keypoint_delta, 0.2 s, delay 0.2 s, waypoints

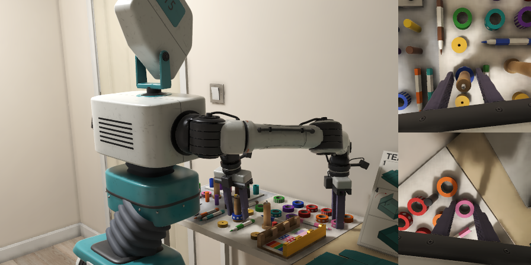R 436 604 1388, 0 100 0, -4 0 -100, 40. L 111 591 1467, 11 99 13, 77 0 -64, 52. Base. Camera 618, -1 20 98, 100 4 0

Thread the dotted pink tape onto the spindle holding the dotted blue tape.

R499485501502500493502500503 L500485500500500500500500500 B500500500
